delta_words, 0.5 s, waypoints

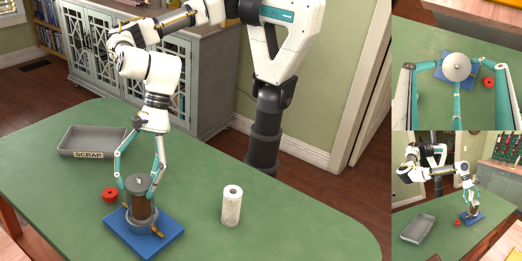R -122 600 623, -18 88 -43, -62 23 74, 67, tips 0 -40 199, 35 20 200, -35 20 199. Camera 744, 1 56 83, 100 -2 0

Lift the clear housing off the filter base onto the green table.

R right 1 up 31 near 1 tipaway 1 close 17t500520496i477486494m524486494
